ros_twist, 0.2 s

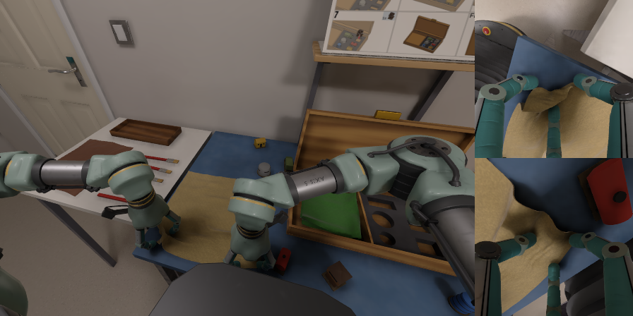R 316 51 15, 0 0 -100, -97 -25 0, 50, tips 0 -35 146, 27 16 146, -28 16 146. L 317 308 16, 0 0 -100, 58 82 0, 52, tips 0 38 146, 28 -16 146, -28 -16 146. Base. Head 15 40. Camera 107 25 525, 74 20 -64, 26 -97 0

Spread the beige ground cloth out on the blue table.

right_twist: {linear: {x: -0.013, y: -0.012, z: -0.002}, angular: {x: 0.00, y: 0.00, z: 0.00}}
right_gripper: {position: 0.039}
right_thumb: {thumb_x: 0.000, thumb_y: 0.045, thumb_z: -0.010}
right_index: {index_x: -0.055, index_y: -0.029, index_z: -0.016}
right_middle: {middle_x: 0.055, middle_y: -0.033, middle_z: -0.017}
left_twist: {linear: {x: -0.010, y: 0.011, z: 0.003}, angular: {x: 0.00, y: 0.00, z: 0.00}}
left_gripper: {position: 0.021}
left_thumb: {thumb_x: 0.000, thumb_y: -0.069, thumb_z: -0.016}
left_index: {index_x: -0.072, index_y: 0.043, index_z: -0.031}
left_middle: {middle_x: 0.072, middle_y: 0.041, middle_z: -0.031}
cmd_vel: {linear: {x: 0.000, y: 0.000}, angular: {z: 0.00}}
head: {pan: 0.00, tilt: 0.00}
